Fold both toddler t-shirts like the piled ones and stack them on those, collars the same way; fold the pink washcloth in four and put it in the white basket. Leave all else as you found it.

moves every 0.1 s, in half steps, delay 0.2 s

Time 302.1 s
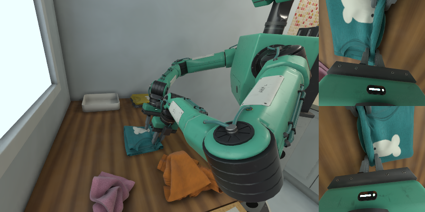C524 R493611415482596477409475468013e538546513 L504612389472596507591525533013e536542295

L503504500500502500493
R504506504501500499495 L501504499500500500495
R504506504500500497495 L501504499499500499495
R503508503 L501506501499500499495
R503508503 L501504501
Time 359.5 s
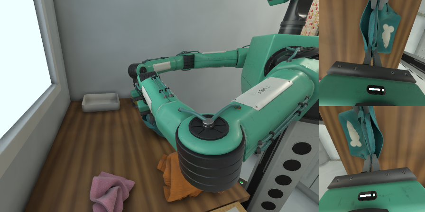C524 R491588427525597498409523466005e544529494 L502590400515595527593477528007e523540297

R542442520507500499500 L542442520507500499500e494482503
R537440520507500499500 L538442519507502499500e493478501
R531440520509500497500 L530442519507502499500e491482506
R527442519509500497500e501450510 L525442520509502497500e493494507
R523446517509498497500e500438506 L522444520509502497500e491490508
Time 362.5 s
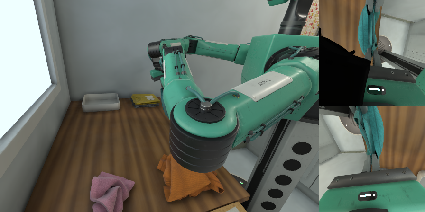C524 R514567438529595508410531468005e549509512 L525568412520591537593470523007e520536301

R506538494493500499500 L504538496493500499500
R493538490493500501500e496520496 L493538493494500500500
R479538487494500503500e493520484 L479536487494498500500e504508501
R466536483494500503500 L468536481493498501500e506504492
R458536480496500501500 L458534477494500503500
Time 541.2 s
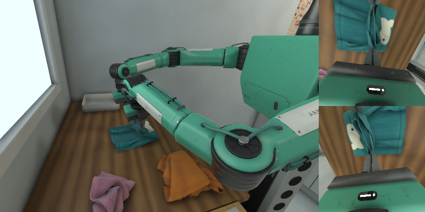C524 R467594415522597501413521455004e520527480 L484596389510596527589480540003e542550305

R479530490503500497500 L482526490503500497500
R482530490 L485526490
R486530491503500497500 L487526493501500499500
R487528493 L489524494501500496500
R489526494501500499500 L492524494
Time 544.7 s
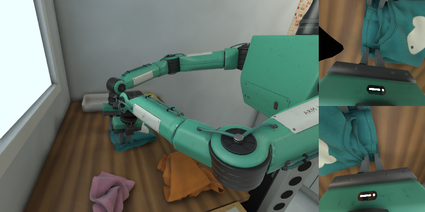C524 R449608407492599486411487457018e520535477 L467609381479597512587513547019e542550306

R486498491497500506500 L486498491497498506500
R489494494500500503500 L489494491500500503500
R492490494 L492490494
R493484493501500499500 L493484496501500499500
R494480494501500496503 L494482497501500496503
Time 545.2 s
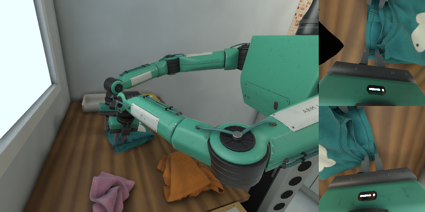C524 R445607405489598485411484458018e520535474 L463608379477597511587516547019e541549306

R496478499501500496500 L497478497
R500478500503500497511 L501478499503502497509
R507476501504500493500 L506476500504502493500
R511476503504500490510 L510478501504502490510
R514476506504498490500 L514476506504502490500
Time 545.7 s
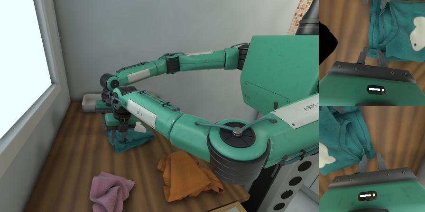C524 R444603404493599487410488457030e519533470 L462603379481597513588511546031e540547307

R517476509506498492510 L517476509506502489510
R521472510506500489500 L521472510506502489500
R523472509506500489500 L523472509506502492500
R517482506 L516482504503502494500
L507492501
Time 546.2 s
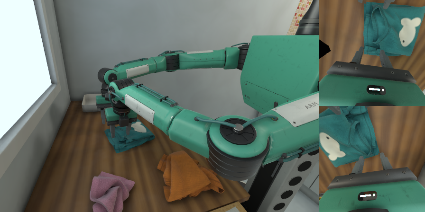C524 R448596406503600491410499456050e518529470 L466597381490598518589501545051e540546307

L503498500
hold
R501498499500500500503 L503500500501500501504
R504502499503496500500 L504504499504498501500
R506508497508494500500 L506508497507496501506
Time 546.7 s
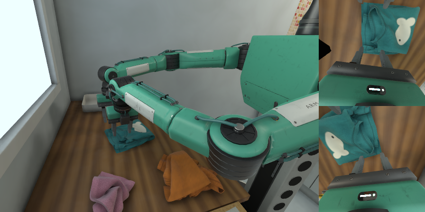C524 R449596406504600492410500456053e518529470 L467596381491598519590500544055e540546307

R506514497511492500500 L506514497508492500500
R504516496511490500505 L506516497511492500506
R504518496513488499500e496500462 L504518499514492500500e511518486
R504520499514488500500 L506520500514490500506
R504520499514488500500 L506522500513490502500
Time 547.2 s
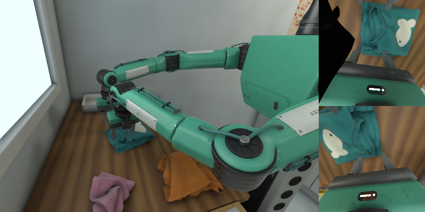C524 R449601406505600503415506448058e517529465 L468601381489595528586495550073e542550303

R504522501511490500500 L501522501510492501500
R504524501 L501522501506496500500
R503524503503498500503 L501522501
R501520501500500500500 L501518501
R501514499 L503514500
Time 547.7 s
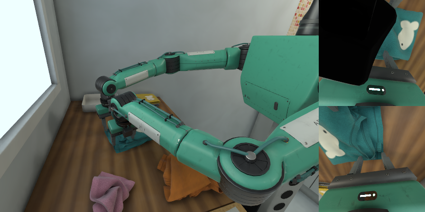C524 R450607406505599510418509444061e517532459 L468607381488594533584492554073e545555301

R503508500499500501497
L503500500
hold
hold
hold
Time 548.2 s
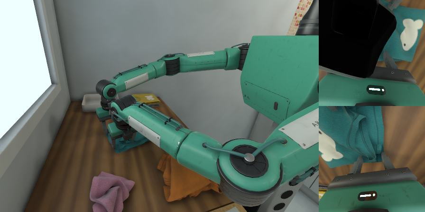C524 R450609406504599509418509444058e518533459 L468609381488594533584492554073e545556301

hold
R503498500 L503500503
R503502500500500500503 L504502507
R503504500 L504504510
R503506500 L503504509
R503506500500500500497 L501504504
R504506501 L501506501
R504506501 L500506500
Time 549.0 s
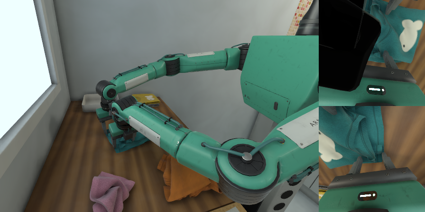C524 R449610406504599509418509444061e518534459 L468610383488594533584492554073e545556303

L499506501
L500504503
hold
R504506501501500499503
L501504501
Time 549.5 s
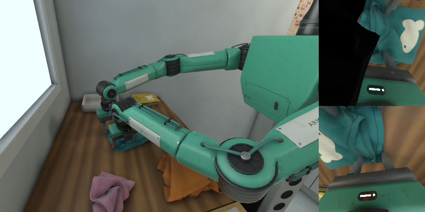C524 R450610406504600509418508444058e518534459 L468611383488594533584492554073e545557304

R504506501500500500497
hold
hold
hold
hold
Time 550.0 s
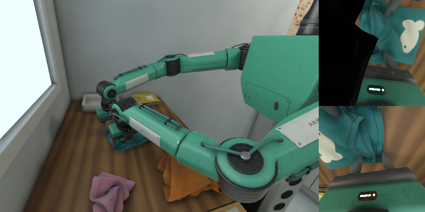C524 R450610406504600509418508444058e518534459 L468611383487594533584493554073e545557304

hold
R503506503501500499503
L501506501
hold
R504508501500500500497 L503504500501500499500
R503506500501500499492 L503504500501498499490
L501506501500494500490
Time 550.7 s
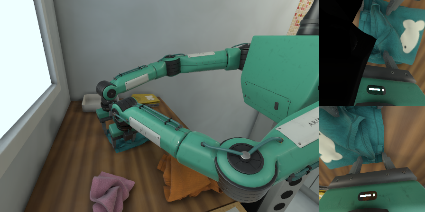C524 R450610406504600509418508444058e518534459 L468611383487594533584493554073e545557304

R503506503503502500494 L501506501500494500494
R503506503503502500500
R503506503503500497493 L503506500500500500490
L503506500500500497490
R504506501503500497494 L503504500500500497490
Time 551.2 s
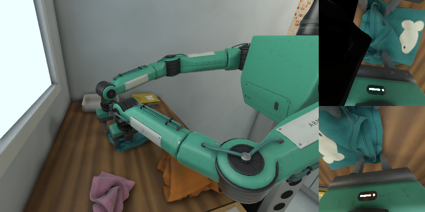C524 R449610406505599510418510444041e518534457 L468611384485593532582494556053e545557303

R503508503503500497500 L503506500501500496500
R504506501501500496493 L503506500503500497490
R504506501503500494500 L503506500503502497490
R504506501504502496493 L503506500501502496494
R503506500504502496500 L503506500501502496500
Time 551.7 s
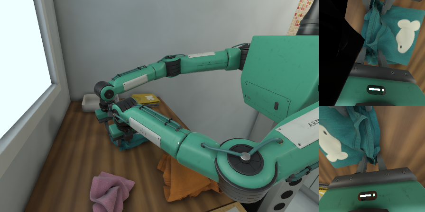C524 R450610406509599513418514445024e518534454 L468611384488593534583491555029e545557304

R504508501504500496492 L503506500501502496490
L503506500503502494490
R501506501501500499491 L501506499504502493493
L503506500504502493500
R503508500500500500493 L503508500503502494492
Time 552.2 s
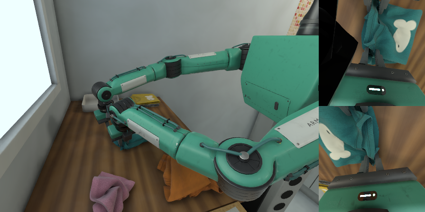C524 R450610406511598515418518445014e518535450 L468611384492593536583486554015e545557305

hold
R503508500
R503506500
R503506500500500500494 L503508500500500500495
hold
L503506500
hold
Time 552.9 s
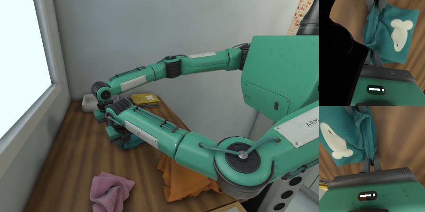C524 R449610406512598515418518445011e518535449 L468611384494592538583484553010e545558306

hold
L504508501
R503506500
L503506500
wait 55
R503502500 L503502500499502499500
R503500500 L504498501
R504496501497500500500 L504494501499502499500
R506490500 L504488501500504500500
R507484501497500503500 L504480501
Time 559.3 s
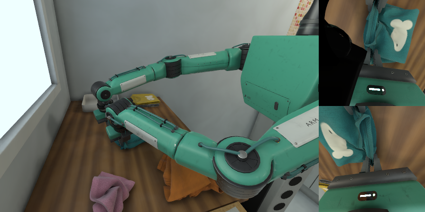C524 R449610406512598515418518445011e518534450 L468611384495592538584483552010e545557306

R507480504 L506474503
R510474507499500504500 L507470504499500501500
R513468507499500504500 L511466506499500504500
R515460510500500506500 L517460509500498506500
R520456514500500506500 L520456511500498506500
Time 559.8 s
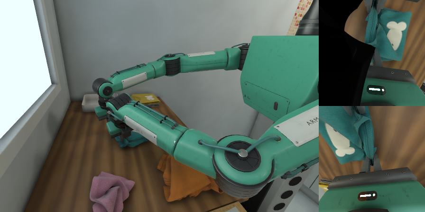C524 R451605407509599513418515445010e517531458 L469606384495593537585484551009e544555304

R524452516500500506500 L523452514500498506500
R525448517500500506500e503468545 L525450517500498506500
R528448517500500506500 L530448519500498506500
R530448519500500506500 L531448517500498506500e496480490
R531450520500498506500 L531452517500498506500
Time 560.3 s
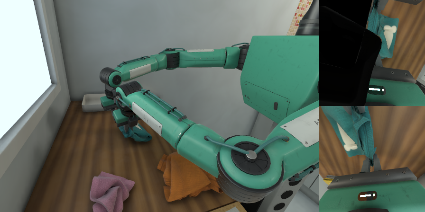C524 R456593411504599513417510445010e518523472 L474594388489592537584489553009e544553300

R531452520501498507500 L531454520501498507500
R531454523501496507500 L534454523501496507500
R532452524501496507500 L535452524501494507500
R537456526501496507500 L537454526501494507500
R538456524501496507500 L539456526501496507500
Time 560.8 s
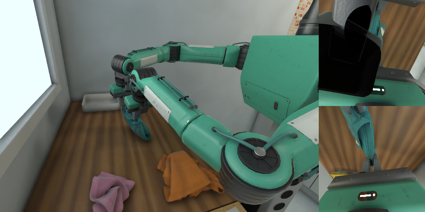C524 R464581416497599514418505443010e521516485 L482582394482591537583494555009e544549298

R538462524501498507500 L541462524503496509500
R538466521503498509500 L539466523503496509500
R537472517503496509500 L539472520501494507500
R537476514503496506500e511482523 L539476520503496506500
R537480514503496503500 L539480517504496504500
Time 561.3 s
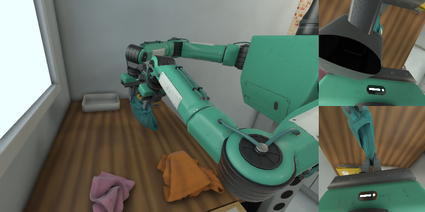C524 R474570423488598515419500441010e525512496 L493571401473589538581499559009e543547298

R534480514503496503500 L537482514504496504500
R534484512504496501500 L537484514504496504500
R531486512504496501500 L535486513504496501500
R530488510503496503500 L534488512504496501500
R528490509503498503500 L530490510503498503500
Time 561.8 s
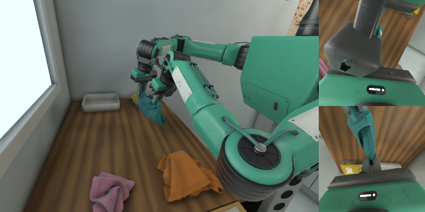C524 R483566427486597518421500438010e528508502 L502567405469586540579499562009e543548298

R525494509503498503500 L527494510503498503500
R521494507503498503500 L524494507503498503500
R514496503 L517496503
Le501496496
hold
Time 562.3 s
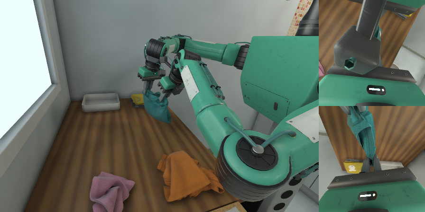C524 R488565429483597519422499437010e530508505 L508565408467584542578499563009e543549299

hold
hold
R503498500
hold
R503498500
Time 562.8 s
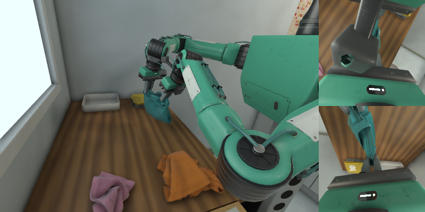C524 R488565429483597519422499437010e530507505 L508565408467584542578499563009e543549299

hold
hold
hold
hold
hold
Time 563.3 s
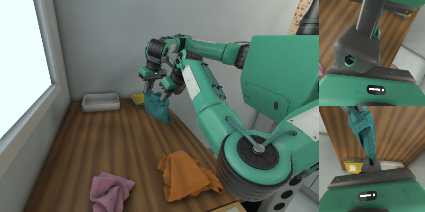C524 R488565429483597519422499437010e530507505 L508565408467584542578499563009e543549299

hold
hold
hold
hold
B500499494
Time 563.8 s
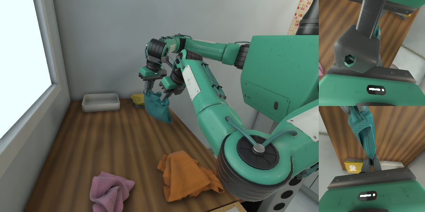C524 R488565429483597519422499437010e530507505 L508565408467584542578499563009e543549299

B501498480
B502496463
B503493449
B503491438
B503491431
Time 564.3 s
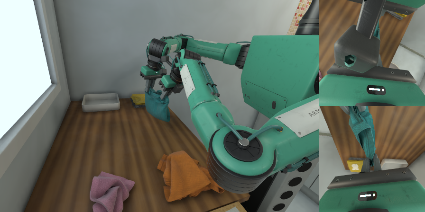C524 R491565440485597521418499443010e540507517 L509565418470584545582499557009e534549310

B503491428
B503491430
B503492436
B502493446
B502495460
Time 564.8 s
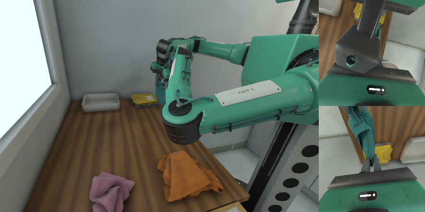C524 R506565485491597523406499467010e571507543 L518565459482585550594499534009e514549344

B501497476
hold
hold
hold
hold
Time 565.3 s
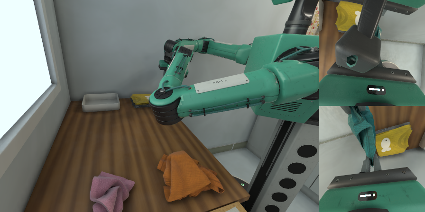C524 R513565497493597524403499474010e583507549 L523565470487585552597499526009e510549355

hold
R501498499 L501498499
hold
hold
hold
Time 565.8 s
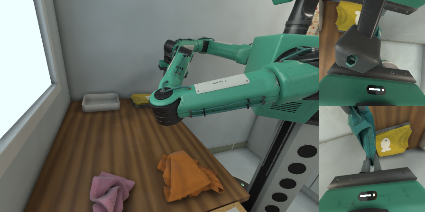C524 R513565497493597524403499474010e583507549 L523565469487584552597499526009e510549355

hold
hold
hold
hold
hold
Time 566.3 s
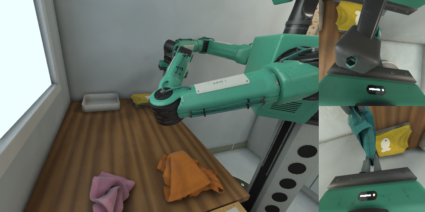C524 R513565497493597524403499474010e583507549 L522565469487584552597499526009e510549355

hold
hold
hold
hold
hold
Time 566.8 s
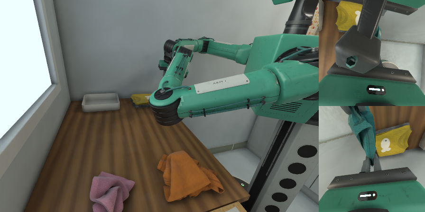C524 R513565496493597524403499474010e582507549 L522565469487584552597499526009e510549355

hold
hold
L501498499
R499498504501500499500 L499498504501502499500
R494498511504500496500 L496498510504502499500
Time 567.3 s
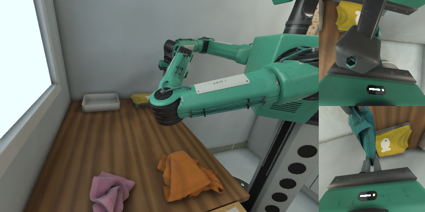C524 R513565496493597524403499474010e582507549 L522565469487584552597499526009e510549355

R491498517506502497500 L493496516506502497500
R491498517506502497500 L494496517506502497500
R490496518507502496500 L493496518506504497500
R490496518507502496500 L493498518506504497500
R489496520507502496500 L490498518507504496500
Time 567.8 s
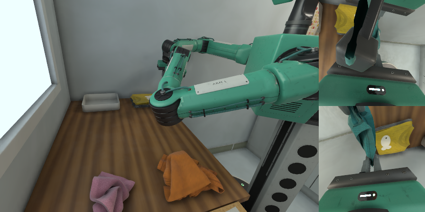C524 R511565500496596528403503475010e581507548 L521565473489583555597496525009e510550357

R489498520509500494500 L491498520507502496500
R489496523509500494500 L491496523509502497500
R487496524509502494500 L490496524509504497500
R487496524509502494500 L490498524510504496500
R487498524510502493500 L490498524509504494500
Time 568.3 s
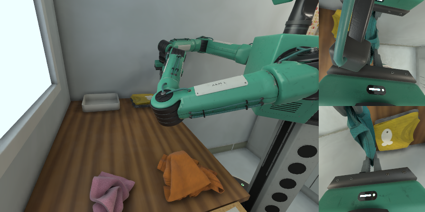C524 R508564506501594534403509476010e579506546 L518565479493580560597492522009e511552359

R487498524510502493500 L490498524509504494500
R487496524510502493500 L490498524509504494500
R487496524509500494500 L490498524510504496500
R487498524509500494500 L490498524510504496500
R487500527509502494500 L490498527507504496500
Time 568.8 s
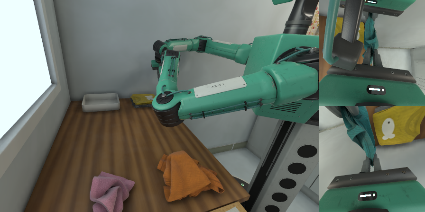C524 R504564513507591541404517478010e576505544 L515565487499575566597486518009e513554363

R487500530509502494500 L488500528507504496500
R487502530507502493500 L488502528507504496500
R488504528507502493500 L488506528507504496500
R489506525509502494500 L490506527507504496500
R489508523509502494500 L491506523507504496500
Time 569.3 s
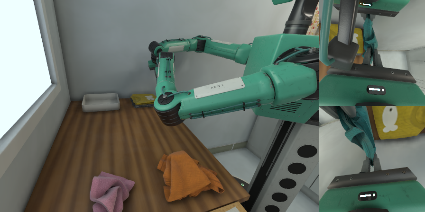C524 R500565521513588546405524480010e573506541 L511566494504571570597481513009e515556368

R489508520509502494500 L493506518506504494500
R489510514509502494500e480502480 L491508514506504494500
R487514507e480502480 L490514507504504496500
R484518501503500497500 L486520500
R483524497 L484524496501502499500
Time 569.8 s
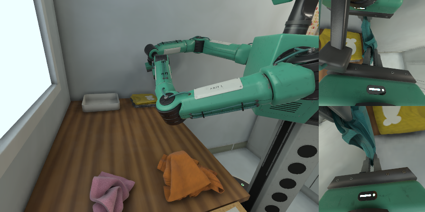C524 R497568527518584552406530484010e569506538 L508569500510567574597476509009e517558371

R480528494 L480526494
R477528491 L476526490
R475526489500500503500 L473526487501498501500
R470524487499498504500 L470524484500496503500
R468526484 L468524484
